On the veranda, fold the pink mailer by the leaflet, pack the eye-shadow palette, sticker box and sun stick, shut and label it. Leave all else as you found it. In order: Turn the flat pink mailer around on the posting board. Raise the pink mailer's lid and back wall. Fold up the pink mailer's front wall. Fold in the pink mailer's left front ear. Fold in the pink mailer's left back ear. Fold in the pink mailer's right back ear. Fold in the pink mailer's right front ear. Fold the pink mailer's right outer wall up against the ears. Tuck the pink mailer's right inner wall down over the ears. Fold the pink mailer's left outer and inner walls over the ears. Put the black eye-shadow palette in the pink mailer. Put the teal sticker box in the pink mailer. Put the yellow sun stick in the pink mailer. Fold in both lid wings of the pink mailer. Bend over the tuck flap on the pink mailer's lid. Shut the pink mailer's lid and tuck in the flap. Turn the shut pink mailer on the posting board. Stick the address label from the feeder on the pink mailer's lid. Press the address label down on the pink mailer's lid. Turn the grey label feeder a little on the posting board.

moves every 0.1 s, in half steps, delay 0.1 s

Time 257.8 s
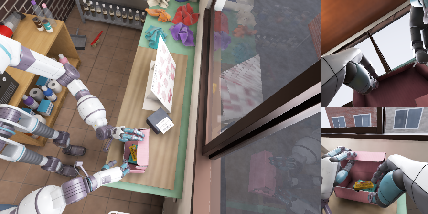C564 R476744284513582555599488495030t521533653i530583654m506583655e346749213 L501738317598499480501600500000t521449652i529430655m506428654e380752418

R559426463494492526500t500492500i500508500m500508500 Li500513494m500509496
R578430467496494526500t500490500i500510500m500509500
R586438472500496528500 L502510501
R596448480503498530500
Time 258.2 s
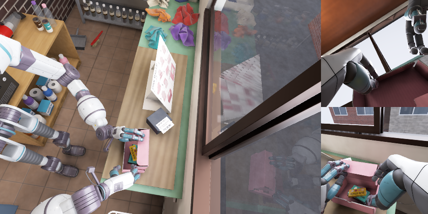C564 R489730277495584554600506500050t521523653i530593654m506593655e372737209 L501738317598499481501600500000t521449652i530430654m506428654e379752418

R601456486503498530500
R601470495507500532500m500501500
R596484503511502532500
R580502515514504531500
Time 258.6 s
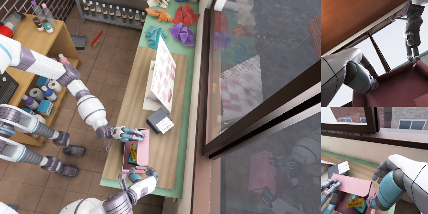C564 R506722275477579558596526502052t521522653i530594654m506594655e392727213 L501738317598499481501600500000t521448652i530430654m505428654e379752418

R561514522513504529500
R538528527514506527500
R522534529515506525500
R511528521510504515500
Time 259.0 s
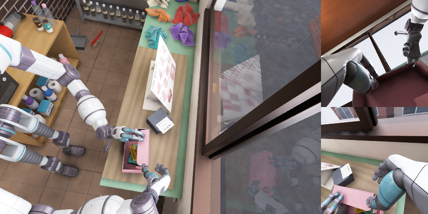C564 R516726281462563568588548504053t521522653i530594654m506595655e408720224 L501739317598499481501600500000t521448652i530430654m505428654e379752418

R506510510
hold
Lt505482492i500513496m501510496
hold
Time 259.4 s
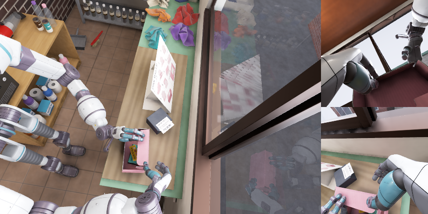C564 R517727282462562569587550504053t521522653i530594654m506595655e408720225 L501739317598499481501600500000t521448652i530430655m506428654e379752418

hold
R503504499
R504504498
hold
hold
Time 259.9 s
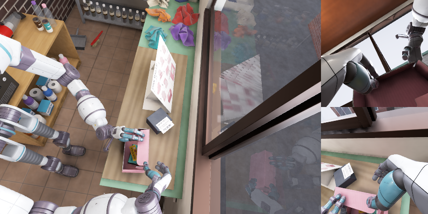C564 R517727282462562569587549504053t521522653i530594654m506595655e408720225 L501739317598499480501600500000t522448652i531430655m506428654e379752418

hold
R492512514
R482524527501502503500 Lt504484494i499511496
R478532533 Lt504485494i499510496m500509497
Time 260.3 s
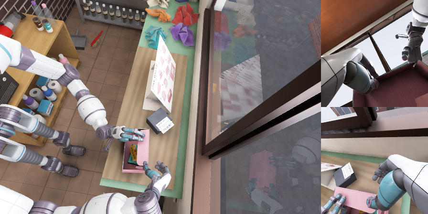C564 R515729285462561569587550504053t521522653i530594654m506595655e407722226 L501739317598499480501600500000t522449652i531430655m506428654e379752418

R479530532 Lt504486495i499509497
R477528531500502500500
R478528529t500502500i500499500m500498500 Lt504486495m500508497
R486520520m500499500 Lt504487495
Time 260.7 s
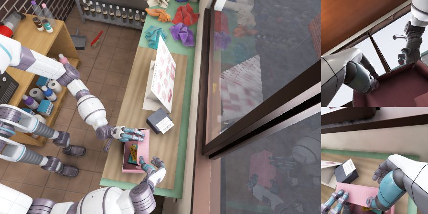C564 R511735291463561570586550502052t521522653i530594654m506594655e402728228 L501739317598499480501600500000t522449652i530429655m506427654e379752418

R493510508501500498500t500506500i500497500m500498500 Li499509497
R498506499500500496500t500502500i500498500m500497500
R499506497500500496500t500504500i500496500m500495500
R500506500500500496500t500504500i500496500m500495500
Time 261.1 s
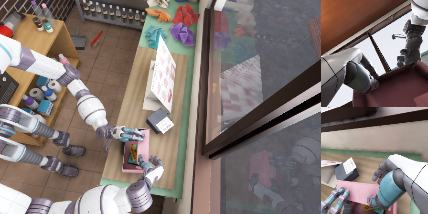C564 R510736292464562570588548502045t522526653i530591654m506590655e400729228 L501739317598499480501600500000t521449652i530429655m505427654e379752418

R499506502500500496500t500499500i500496500m500496500 Lt503490496i500506498m500506498
R500504500500500496500t500501500i500501500m500500499 Lt501497499i500502499m500502499
R500504500t500505499i500499500m500499499 L502506501t501500500i500499500m500499500
L502504501t500501500
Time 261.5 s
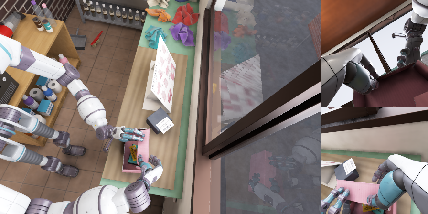C564 R509737292466563570589546502041t522527653i530589654m506587654e399730227 L501739317598500480500600500003t521450652i530428655m505426655e379752419

Rt500506499i500497500 L502500501t500500499
Rm500499500 Lt500500499i500501500
Rm500499500 L500498500t500501500i500499500m500499500
Rt499505499i500499499m500498500 L500498500t500506500i500494499m500495499
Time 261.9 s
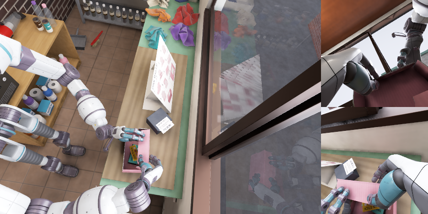C564 R509737292466563570589546503037t523529653i530586654m506586654e399730227 L501739317598500480500600500005t521451652i530427655m505425655e379752419

L497498501t500505501i500498500m500498500
Ri500499500 L481500500t500508501i500496500m500496500
Rt499504500 L463502499t500509501i500495500m501494500
L454502499t500510500i500493499m501492500
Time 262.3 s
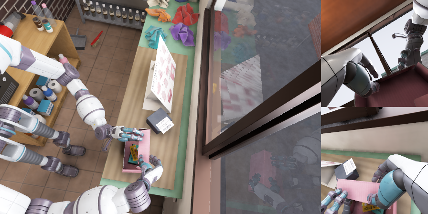C564 R510737292466563570589546503035t523530653i530585654m506586654e399730227 L497739317598501480499600500019t521460653i530422655m505420654e377752420

R497504501499500497500 L452500502t500502500i500500499m501500500
R486506501499500486500 L445498523t500502500i500499500m500499500
R469508501500500472500t499505499i500499500m500497500 L436500546t500505500i500496500m500497500
R459508499503500464500 L430496563t500508500i500492500m500492500
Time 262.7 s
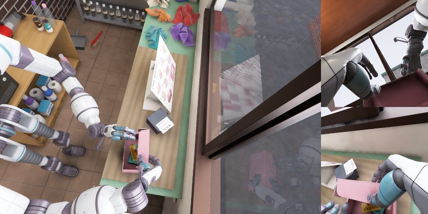C564 R507737292472566570593537502033t523531653i530585654m506584654e394734226 L486738322598501480499600500028t521466653i530418654m506416654e369751427

R456506500503500460500m500499500 L433494563502498501500t500502500i500498500m500499500
R459510499503500460500t499503500 L451496540508492510500t500503500i500497500m500498500
R462516498504500463500t499501500i500501500 L470498515517484519500t500505500i500495500m500496500
R464520497504500463500t499499500m500499500 L482500503521480527500t500509500i500491500m500491500
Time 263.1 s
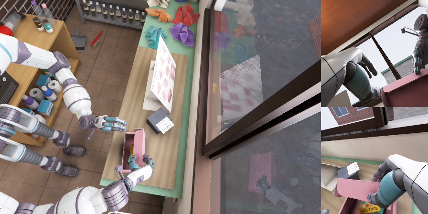C564 R500738292491571570599510503031t523533653i530584654m506585654e377743223 L475737331599509486492600506039t521471653i530412654m506411654e358749437

R463522499504500463500i500502500 L484504507520480528500t500510500i500490500m500490500
R463524499502500462500t497498500 L487508518518482532500t500508500i500493500
R465526500502500462500t497500500 L491510527515484534500m500497500
R465530500502500462500t498503500i500499500 L495510536510490538500
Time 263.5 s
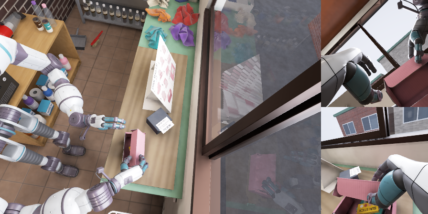C564 R493742292510570571598483503035t523531653i530586654m506585654e359750223 L472740335595531501469594516059t521482653i530403654m506401654e347751434

R468534500504500463500t498505499i500497500m500498499 L495512544504496540500
R469536501504500463500m500496499 L494510553498504538500
R469540501502500466500 L491510558495510536500
R478534501501500479500t498502500m500494499 L490504557491516534500
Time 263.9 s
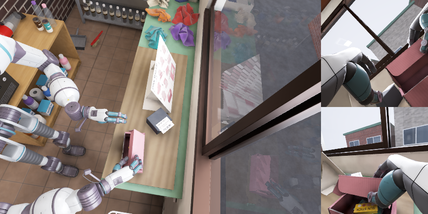C564 R488746291529564571590456502034t523535652i530588655m506589655e343754223 L471743345583555500446582518060t521482653i530402654m506401654e344745444

Rt499503500i500493499 L485500554489522531500e520408616
Rt499505499m500492498 L480496549485526526500e519390621
Rt499504499 L479494543484526523500e515388609
Rt498502499 L487492525489518514500e508424565
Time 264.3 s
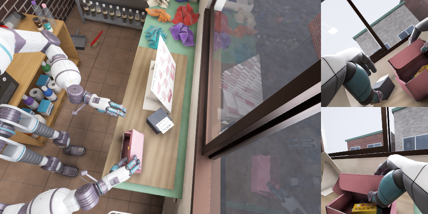C564 R487747291532562572588452502033t523537652i530590655m506590655e341755223 L466743355569569481434572521060t521482653i530402654m506401654e347725467

L495496509
Rt499501500i499492499 L501498498
Rm500494499
Ri500495499m500496500
